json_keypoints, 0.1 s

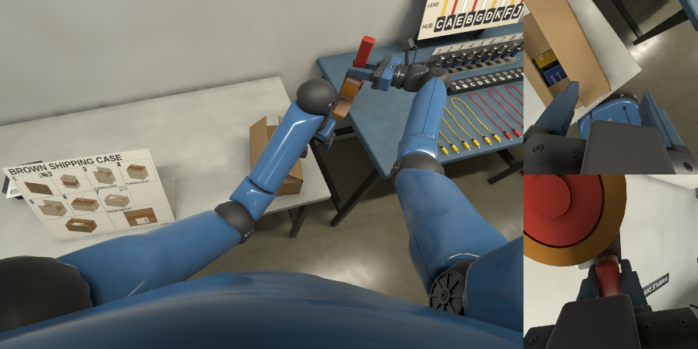R 761 -294 1145, 56 80 -23, -83 55 -10, 26. L 518 -147 1088, 24 -17 -95, -56 -83 1, 80. Base. Head 0 61. Camera 96 1 1653, 48 0 -88, 0 -100 0
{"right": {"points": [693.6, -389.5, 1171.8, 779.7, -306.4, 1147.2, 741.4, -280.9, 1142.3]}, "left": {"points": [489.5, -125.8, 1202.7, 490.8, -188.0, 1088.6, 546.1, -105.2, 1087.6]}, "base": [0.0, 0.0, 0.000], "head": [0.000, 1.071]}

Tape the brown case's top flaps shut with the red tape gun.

{"right": {"points": [692.8, -390.7, 1172.4, 768.2, -300.4, 1146.7, 751.7, -289.4, 1144.6]}, "left": {"points": [489.0, -126.7, 1203.6, 490.4, -188.8, 1089.5, 545.7, -106.0, 1088.5]}, "base": [-8.3, -42.3, 0.107], "head": [0.002, 1.070]}
